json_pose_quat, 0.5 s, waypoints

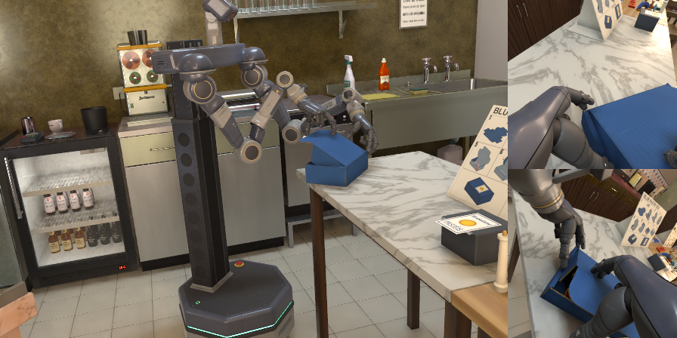R 430 58 967, 8 -1 -100, 100 -6 8, 95, tips 15 -8 124, 24 102 125, 6 102 125, -10 40 66, -21 39 60. L 557 105 903, -24 -62 -75, -97 18 16, 94, tips 15 8 124, 24 -102 125, 6 -101 126, -10 -41 66, -21 -39 59. Base. Camera 1030 -1554 1335, -47 84 -28, 88 47 -8
{"right": {"position": [0.430, 0.058, 0.967], "rotation": [0.030, 0.726, 0.686, 0.028], "gripper": 0.095, "thumb": [0.015, -0.008, 0.124], "index": [0.024, 0.102, 0.125], "middle": [0.006, 0.102, 0.125], "ring": [-0.010, 0.040, 0.066], "little": [-0.021, 0.039, 0.060]}, "left": {"position": [0.557, 0.105, 0.903], "rotation": [0.314, 0.621, -0.699, 0.162], "gripper": 0.094, "thumb": [0.015, 0.008, 0.124], "index": [0.024, -0.102, 0.125], "middle": [0.006, -0.101, 0.126], "ring": [-0.010, -0.041, 0.066], "little": [-0.021, -0.039, 0.059]}, "base": [0.000, 0.000, 0.000]}

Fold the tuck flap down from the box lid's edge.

{"right": {"position": [0.442, 0.056, 0.962], "rotation": [0.033, 0.729, 0.683, 0.030], "index": [0.024, 0.101, 0.126], "little": [-0.021, 0.040, 0.060]}, "left": {"position": [0.554, 0.099, 0.890], "rotation": [0.315, 0.618, -0.702, 0.161], "thumb": [0.015, 0.008, 0.125], "index": [0.024, -0.102, 0.126]}}
